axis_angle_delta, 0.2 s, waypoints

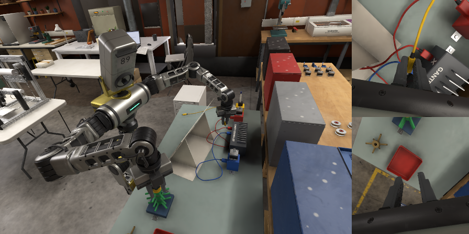R 469 -331 1196, 1 0 -100, 54 84 0, 30. L 478 368 978, -7 10 -99, 84 54 -1, 12. Base. Camera 740 -583 1719, -45 69 -57, 87 49 -10

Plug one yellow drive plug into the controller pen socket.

right position: 0.0 0.0 0.0
left position: 1.2 -3.4 -0.6; rotation: 0.14 0.10 0.99 12.2; gripper: 0.0
base: 0.0 0.0 0.0
